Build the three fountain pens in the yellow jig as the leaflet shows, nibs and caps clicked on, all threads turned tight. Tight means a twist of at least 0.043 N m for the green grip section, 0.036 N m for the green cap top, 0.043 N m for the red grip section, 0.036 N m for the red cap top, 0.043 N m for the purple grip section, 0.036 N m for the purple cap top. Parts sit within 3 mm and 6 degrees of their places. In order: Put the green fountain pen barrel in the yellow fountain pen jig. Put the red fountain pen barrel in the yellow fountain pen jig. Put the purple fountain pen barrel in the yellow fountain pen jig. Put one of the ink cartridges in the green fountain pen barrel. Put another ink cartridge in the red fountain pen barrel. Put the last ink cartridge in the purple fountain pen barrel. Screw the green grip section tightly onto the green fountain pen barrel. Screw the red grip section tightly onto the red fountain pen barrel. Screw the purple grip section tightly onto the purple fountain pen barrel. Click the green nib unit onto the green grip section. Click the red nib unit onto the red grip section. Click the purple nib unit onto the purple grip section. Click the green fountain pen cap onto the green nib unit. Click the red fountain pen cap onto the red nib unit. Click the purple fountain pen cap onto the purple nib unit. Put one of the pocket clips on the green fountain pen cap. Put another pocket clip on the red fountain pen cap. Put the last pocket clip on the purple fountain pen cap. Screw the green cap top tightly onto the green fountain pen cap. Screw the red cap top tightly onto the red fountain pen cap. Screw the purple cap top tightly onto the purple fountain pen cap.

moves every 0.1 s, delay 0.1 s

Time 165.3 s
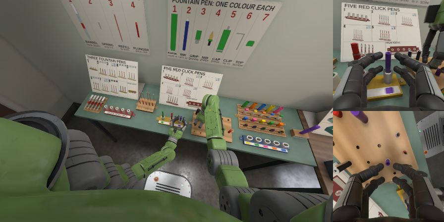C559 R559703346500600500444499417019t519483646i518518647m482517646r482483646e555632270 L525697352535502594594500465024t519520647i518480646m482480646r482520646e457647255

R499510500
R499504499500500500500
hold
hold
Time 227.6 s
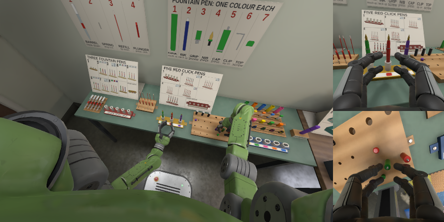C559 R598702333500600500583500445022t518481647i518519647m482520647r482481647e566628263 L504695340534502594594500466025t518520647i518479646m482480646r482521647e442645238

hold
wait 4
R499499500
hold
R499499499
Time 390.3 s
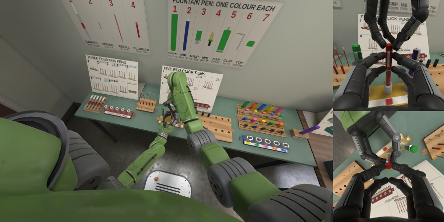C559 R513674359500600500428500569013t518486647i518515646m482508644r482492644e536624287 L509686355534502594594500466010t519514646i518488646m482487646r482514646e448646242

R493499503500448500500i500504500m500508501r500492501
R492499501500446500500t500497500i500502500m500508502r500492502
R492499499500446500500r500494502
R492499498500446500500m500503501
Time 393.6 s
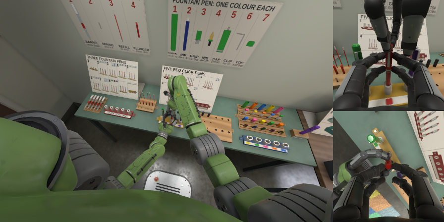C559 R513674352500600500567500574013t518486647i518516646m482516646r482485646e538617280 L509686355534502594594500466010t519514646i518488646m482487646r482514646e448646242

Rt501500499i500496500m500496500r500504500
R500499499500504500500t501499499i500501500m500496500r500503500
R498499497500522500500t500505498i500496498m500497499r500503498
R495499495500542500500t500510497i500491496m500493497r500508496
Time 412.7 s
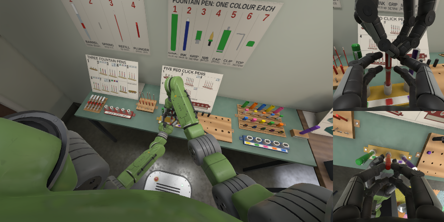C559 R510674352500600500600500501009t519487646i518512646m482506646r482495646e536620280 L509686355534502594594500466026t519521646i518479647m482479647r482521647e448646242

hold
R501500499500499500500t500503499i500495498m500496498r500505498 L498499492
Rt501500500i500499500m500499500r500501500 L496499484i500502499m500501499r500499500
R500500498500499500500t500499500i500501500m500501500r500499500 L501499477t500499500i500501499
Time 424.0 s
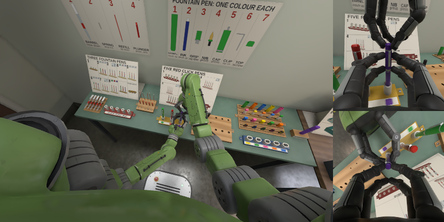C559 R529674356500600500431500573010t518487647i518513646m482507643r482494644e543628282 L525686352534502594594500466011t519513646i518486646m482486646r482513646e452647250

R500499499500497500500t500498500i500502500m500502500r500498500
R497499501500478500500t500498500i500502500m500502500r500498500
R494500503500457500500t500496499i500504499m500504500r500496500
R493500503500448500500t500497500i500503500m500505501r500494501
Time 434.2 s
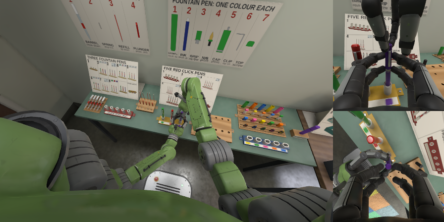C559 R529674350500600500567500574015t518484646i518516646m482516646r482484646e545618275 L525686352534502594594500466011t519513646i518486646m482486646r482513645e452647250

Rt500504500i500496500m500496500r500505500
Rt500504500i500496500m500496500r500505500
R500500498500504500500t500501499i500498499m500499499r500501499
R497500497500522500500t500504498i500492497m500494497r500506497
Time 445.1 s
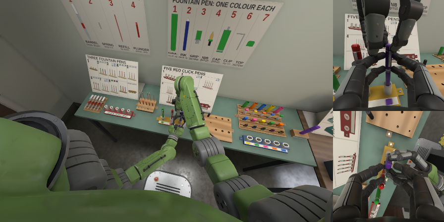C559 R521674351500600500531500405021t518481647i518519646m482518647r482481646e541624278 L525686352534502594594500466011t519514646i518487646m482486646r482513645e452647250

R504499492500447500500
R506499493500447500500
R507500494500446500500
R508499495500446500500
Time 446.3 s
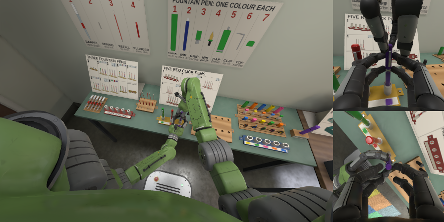C559 R529674350500600500567500574021t518481647i518519646m482518647r482481646e545618274 L525686352534502594594500466011t519514646i518487646m482486646r482513645e452647250

R500499499500499500500
hold
hold
R500500499t500503500i500498500m500497500r500502500
R501501499t500505500i500496500m500495500r500505500
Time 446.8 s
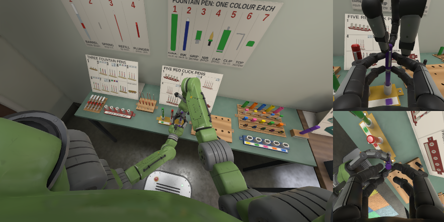C559 R529674350500600500566500575021t518481647i518519646m482518647r482481646e545618275 L525686352534502594594500466011t519514646i518487646m482486646r482513645e452647250

Rt500505500i500496500m500495500
Rt500505500i500495500m500495500r500505500
Rt500501500i500495500m500495500r500505500
Ri500500501m500495500r500505500 Lt500494498i500507498m500509497
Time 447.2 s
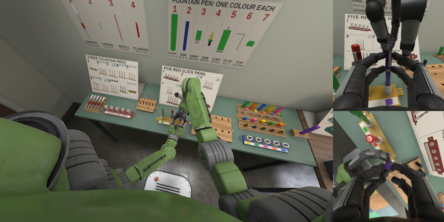C559 R529674350500600500566500575012t518486647i518515647m482513647r482486647e545618274 L525686352534502594594500466011t519514646i518487646m482486646r482513645e452647250

Ri500501500m500495500r500505500
Rm500495500r500505500
Rm500495500r500505500
Rt500508497i500488496m500491496r500509496
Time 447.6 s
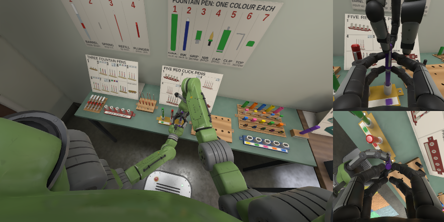C559 R529674350500600500566500575013t518486647i518515647m482507647r482492647e545618274 L525686352534502594594500466011t519513646i518486646m482486646r482513645e452647250

Rt500521489i500469484m500473482r500527483
Rt500532480i500456469m500460467r500540467
Rt500534477i500454465m500458463r500542464
hold
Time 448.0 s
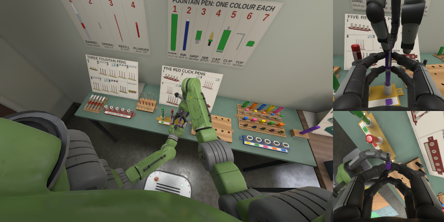C559 R529674350500600500566500575007t518489646i518512646m482504645r482495645e545618274 L525685352534502594594500466011t519513646i518486646m482486646r482513645e452647250

Rt501533478
Rt501532479m500459465
hold
hold
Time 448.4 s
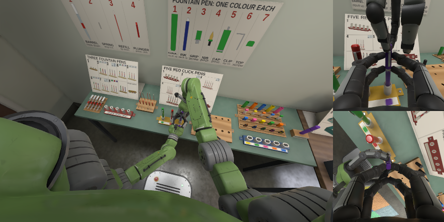C559 R529674350500600500566500575007t519489645i518512646m482504645r482495645e545618274 L525685352534502594594500466011t519513646i518486647m482486646r482513645e452647250

hold
R498499497500516500500
R496499496500531500500
R495499496500537500500 Li500509497r500491497
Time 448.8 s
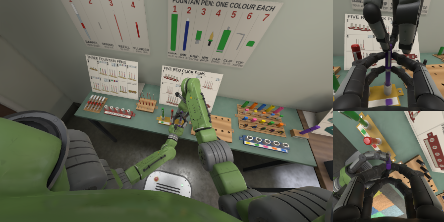C559 R528674349500600500577500564007t519489645i518512646m482504645r482495645e545618274 L525685352534502594594500466011t519513646i518486647m482486646r482513645e452647250

R495498497501537500500
R495499497501537500500
R494499498500537500500
R494499499500537500500
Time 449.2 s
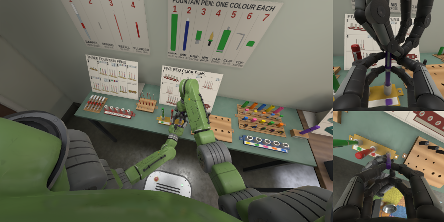C559 R526674348500600500599500514007t519489645i518512646m482504645r482495645e544621273 L525685352534502594594500466011t519513646i518486647m482486646r482513645e452647250

R494499499500538500500
R495499500500537500500
R495499501500537500500
R495499502500538500500
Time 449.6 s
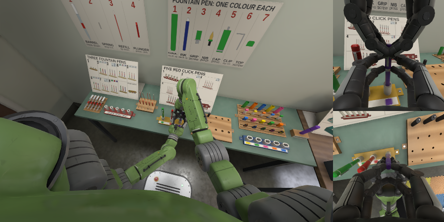C559 R524674349501600500592499460007t519489645i518512646m482504645r482495645e543622275 L525685352534502594594500465011t519513646i518486647m482486646r482512645e452647250

R496499502501535500500
R498499501501522500500
hold
hold
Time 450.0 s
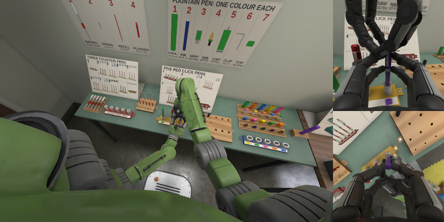C559 R522674350500600500569500428007t519489645i518512646m482504645r482495645e542623276 L525685351535502594594500465011t519513646i518486647m482486646r482512645e452647249

Li500509496m500511496r500493498
Rt500530481i501457468m500461468r500539468 Lt500497499i500507497m500508497r500495499
R500499499500499500500t500525486i501463476m500467476r500533477 Lt500499500i500502499m500503499r500498500
R500499499500498500500t500519491i501471483m500475484r500525484 Lt500501500i500499500m500499500r500501500
R501499498500497500500t500515494i501476488m500480489r500520489 Lt500501500i500499500m500498500
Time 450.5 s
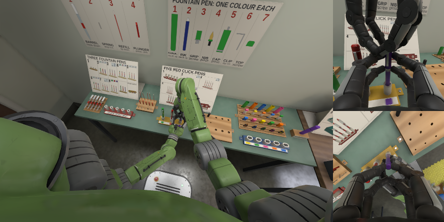C559 R522674350500600500570500428007t518489646i518512646m482504645r482495645e542623276 L525686351535502594594500465012t519513646i518486647m482485647r482513646e452647250

R501499498500495500500t500513495i501479490m500483491r500517491 Lt500502500i500498500m500498500r500501500
R501499497500488500500t500512495i501483492m500485492r500515492 Lt500502500i500497500m500497500r500502500
R502499497500480500500t500511495i501485493m500487493r500513493 Lt500505500i500494500m500495500r500505500
R503500497500476500500t500510496i501486494m500488494r500512494 Lt500505500r500507500
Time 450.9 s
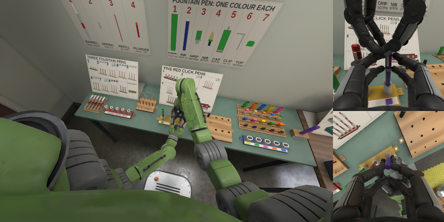C559 R523674349500600500579500439008t518487647i518512646m482505645r482494645e542623276 L525686352534502594594500466017t519516646i518483647m482483647r482515646e452647249

R503500497500477500500t500509497i501487495m500489495r500511495 Lr500505501
R502499498500486500500i502488495m500490496r500510496
R501500499500495500500t500508497i502488495
R500500499i502488495m500491495
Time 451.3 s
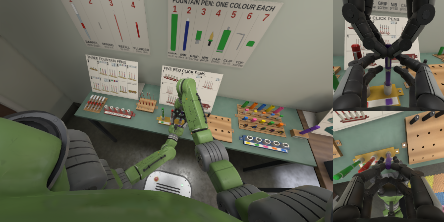C559 R524674349500600500592500462009t518487647i518512646m482505646r482494646e543622275 L525686352534502594594500466026t519520646i518479647m482479647r482521647e452647250

Ri502489496r500509496
Ri502489496m500491496
Ri502489496
Rt500506498i501492497m500493497r500507497
R500500499500499500500t500502499i500497499m500498499r500502499
R500500499500498500500t500499500i500501500m500501500r500499500
Rt500499500i500501500r500499500
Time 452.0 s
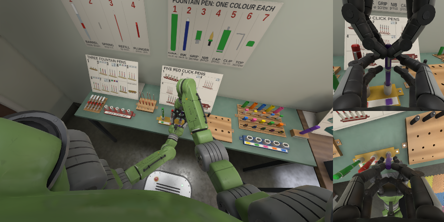C559 R524674349500600500593500463011t518486647i518513647m482506646r482493646e543622275 L525686352534502594594500466026t519520646i518479647m482479647r482521647e452647250

Rt500498500i500502500m500502500r500498500 L499500498
Rt500497500i500502500r500498500 L498499493
R501498499t500495500i500505500m500507500r500493500 L495499487
R500492499m500510500r500491500 L492499480500500500500
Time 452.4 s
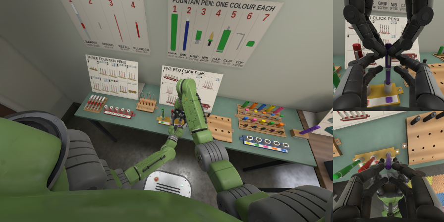C559 R524674348500600500593500463018t518483647i518516647m482509646r482490646e543622275 L524686349534502594594500466026t519520646i518479647m482479647r482521647e450647248

R500485498i500503500r500492501 L489500475
R503476496m500506501 L485500475
R508470493 L480501478
R516472487 L476503484
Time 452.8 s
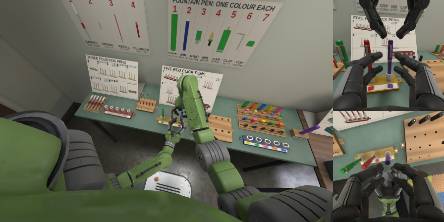C559 R525667348500600500593500463023t518480647i518519647m482518646r482482647e543620274 L519686340534502594594500466026t519520646i518479647m482479647r482521647e444646245

R524478481m500501500r500499500 L473503490
R527483479 L472503493
R526486480 L473504494
R520490484 L478503495
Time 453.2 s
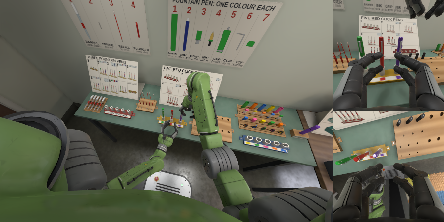C559 R536657340500600501593500463023t518480647i518519647m482519647r482481647e548617267 L506688336535502594594500465026t519520646i518479647m482479647r482521647e435643236

R514493489 L484502496
R508497495 L491501498
R502499498
hold
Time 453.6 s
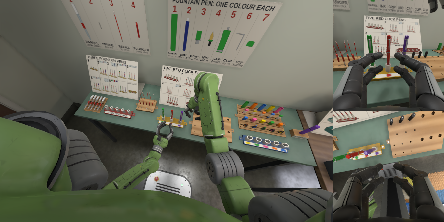C559 R539656337500600500593500463023t518480647i518519647m482519647r482481647e549616265 L502688335534502594594500466026t519520646i518479647m482479647r482521647e435642233

hold
hold
B500505500
B500514500
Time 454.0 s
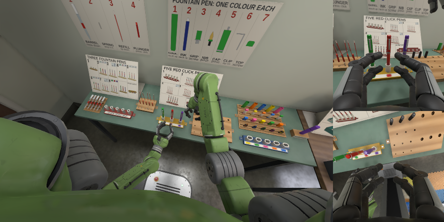C559 R539656337500600500593500463023t518480647i518519647m482519647r482481647e549615265 L501688335534502594594500466026t519520646i518479647m482479647r482521647e434642234

B500525500
B500535500
B500543500
B500550500
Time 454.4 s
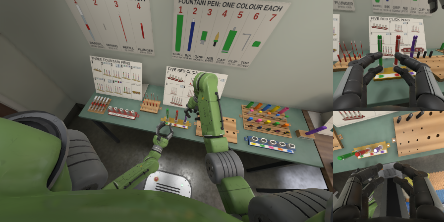C559 R538656338500600500593500463023t518480647i518519647m482519647r482481647e549615265 L500688335534502594594500466026t519520646i518479647m482479647r482521647e435642233

B500555500
B500558499
B500560499
B500560500
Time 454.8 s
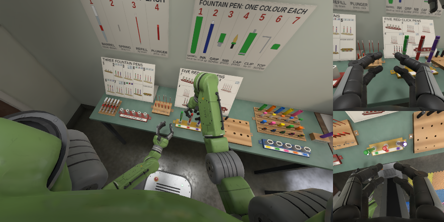C559 R539656337500600500593500463023t518480647i518519647m482519647r482481647e552615264 L502688335534502594594500466026t519520646i518479647m482479647r482521647e438642233

B500557500
B500554500
B500548500
B500540500
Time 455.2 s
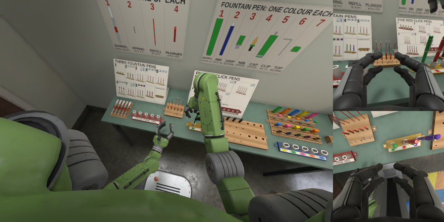C559 R540655337501600500593499463023t518480647i518519647m482519647r482481647e553615264 L502688335534502594594500466026t519520646i518479647m482479647r482521647e438642233

L503499498 B500532500
B500522500
B500512500
hold
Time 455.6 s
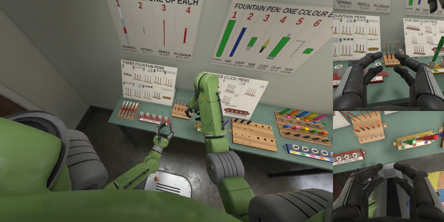C559 R540655337501600500593499463023t518480647i518519647m482519647r482481647e551615264 L503688335535502594594500465026t519520646i518479647m482479647r482521647e436642233

hold
hold
hold
hold
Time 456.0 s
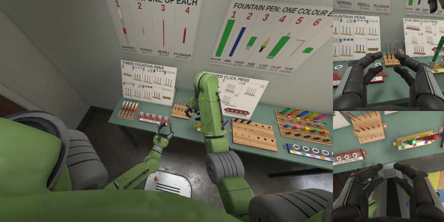C559 R539656337500600500593500463023t518480647i518519647m482519647r482481647e548615265 L501688335534502594594500466026t519520646i518479647m482479647r482521647e434642234

hold
hold
hold
hold
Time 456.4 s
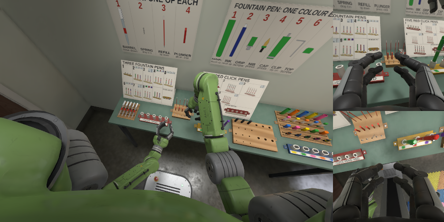C559 R539656337500600500593500463023t518480647i518519647m482519647r482481647e550615264 L502688335534502594594500466026t519520646i518479647m482479647r482521647e435642233

R497505505500504500500t500504500i500497500m500497500r500504500
R492511512500510501500t500506500i500494500m500495500r500506500
R486519521501516501500m500495500
R482525528501520500500t500504498i500494498m500495498r500506498
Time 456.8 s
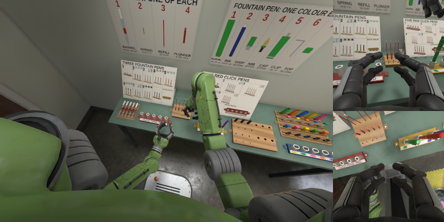C559 R537659341500600499589500454015t518485647i518516647m482516647r482485647e548617268 L502688335534502594594500466026t519520646i518479647m482479647r482521647e434642234

R480528532501523500500t500501500i500498500m500498500r500501500
R480529532501524500500
R483531529501523500500
R487532525502521500500
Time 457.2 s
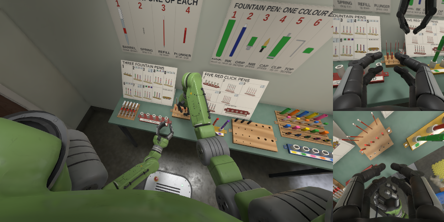C559 R528673356500600498566499425010t518487647i518513647m482513647r482487647e543621282 L502688335534502594594500466026t519520646i518479647m482479647r482521647e435642233

R491531519502514501500
R495530512
R499530508
R501530506
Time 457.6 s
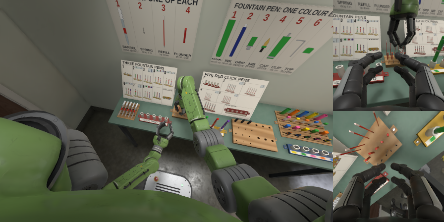C559 R525687362500600499557499418010t518487647i518513647m482513647r482487647e542622288 L502688335534502594594500466026t519520646i518479647m482479647r482521647e435642233

R501526504
R501520502
R501512500
hold
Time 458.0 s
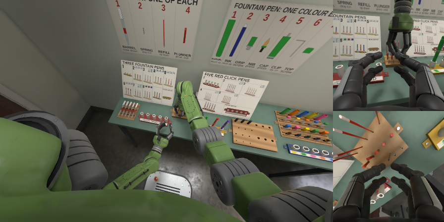C559 R525696364500600499557500418010t518487647i518513647m482513647r482487647e541622289 L502688335534502594594500466026t519520646i518479647m482479647r482521647e435642233

R501500499
hold
hold
hold
R500503498500498499500
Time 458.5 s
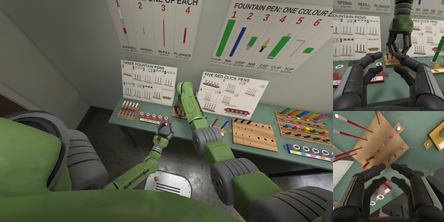C559 R525696364500600500557500418010t518487647i518513647m482513647r482487647e541622289 L502688335534502594594500466026t519520646i518479647m482479647r482521647e435642233

R501508496500496499500
R501511496500497500500
R501512498
R501513499
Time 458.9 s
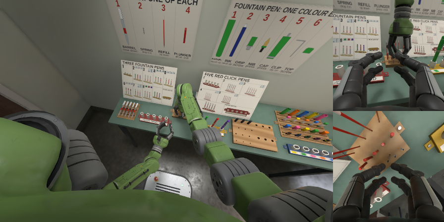C559 R525699363500600500560500420010t518487647i518513647m482513647r482487647e541623289 L502688335534502594594500466026t519520646i518479647m482479647r482521647e435642233

R500512499
R500509499
R500505500
hold
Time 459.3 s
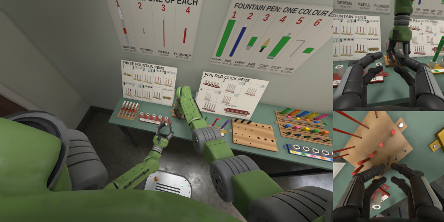C559 R525704363500600499560499420010t518487647i518513647m482513647r482487647e541623290 L502688335534502594594500466026t519520646i518479647m482479647r482521647e435642233

hold
hold
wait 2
R501500498
hold
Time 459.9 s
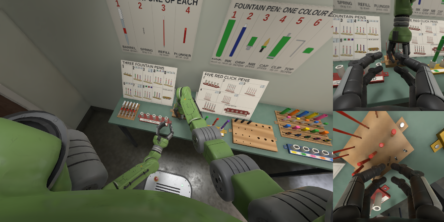C559 R525705363500600500560500420010t518487647i518513647m482513647r482487647e541623290 L502688335534502594594500466026t519520646i518479647m482479647r482521647e435642233

hold
hold
R501501499
R501504499
R501505499
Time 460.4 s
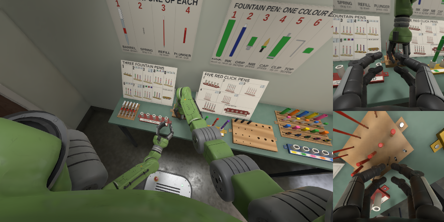C559 R525706363500600500560500420010t518487647i518513647m482513647r482487647e541623291 L502688335534502594594500466026t519520646i518479647m482479647r482521647e435642233

R502505499
R501503500501501500500
R500502500
R500503499500501500500
